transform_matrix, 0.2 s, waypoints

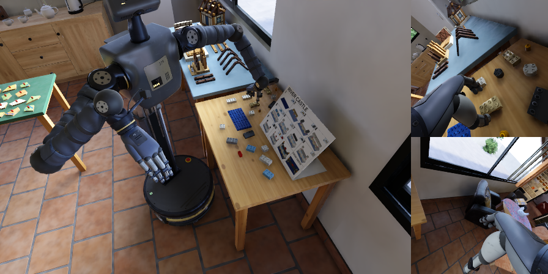R 469 -318 499, 0 0 -100, 100 0 0, 96, tips 15 -12 123, 21 106 124, 4 106 125, -13 107 122, -28 104 102. L 245 594 61, 0 0 -100, 85 -52 0, 57, tips 15 -11 124, 24 -82 126, 6 -83 125, -10 -40 66, -21 -39 60. Base. Camera 911 -512 1075, -50 47 -73, 74 66 -8
right matrix: 0.000 1.000 0.000 0.469 1.000 0.000 0.000 -0.318 0.000 0.000 -1.000 0.499; gripper: 0.096; thumb: 0.015 -0.012 0.123; index: 0.021 0.106 0.124; middle: 0.004 0.106 0.125; ring: -0.013 0.107 0.122; little: -0.028 0.104 0.102
left matrix: 0.521 0.854 0.002 0.245 0.854 -0.521 -0.001 0.594 0.001 0.002 -1.000 0.061; gripper: 0.057; thumb: 0.015 -0.011 0.124; index: 0.024 -0.082 0.126; middle: 0.006 -0.083 0.125; ring: -0.010 -0.040 0.066; little: -0.021 -0.039 0.060
base: 0.000 0.000 0.000

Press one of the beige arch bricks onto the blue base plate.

left matrix: 0.521 0.854 0.002 0.245 0.854 -0.521 -0.001 0.593 0.000 0.002 -1.000 0.041; gripper: 0.056; index: 0.024 -0.083 0.126; middle: 0.006 -0.082 0.125; ring: -0.010 -0.040 0.065; little: -0.021 -0.039 0.059
